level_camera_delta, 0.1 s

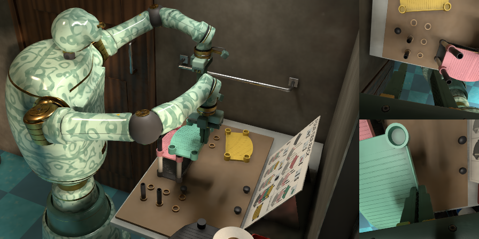R 100 865 1081, 1 100 -1, 93 -1 -37, 2. L 101 809 1374, 1 100 0, -38 0 -92, 40. Base. Camera 1114, 1 59 81, 100 -2 0

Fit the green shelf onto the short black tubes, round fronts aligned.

R479499550500500500498 L500500500
